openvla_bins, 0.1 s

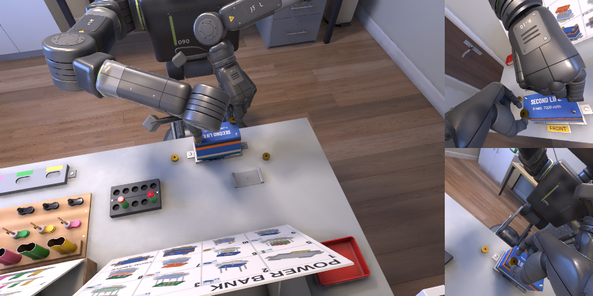R -65 -35 705, 3 58 81, -28 -78 56, 12, tips 15 29 124, 15 66 126, 7 45 63, -10 43 56, -22 42 51. L 30 -85 738, 3 57 82, -59 -65 48, 13, tips 16 -27 124, 15 -65 126, 7 -45 62, -10 -42 56, -22 -42 50. Base. Camera 669, -3 -58 -82

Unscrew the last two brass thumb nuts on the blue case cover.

128 128 128 130 152 162 39 128 128 128 128 128 128 128 127 129 128 127 130 128 127 129 128 128 128 130 152 162 40 128 128 128 128 128 128 128 128 130 128 129 129 128 128 129 128 128 128
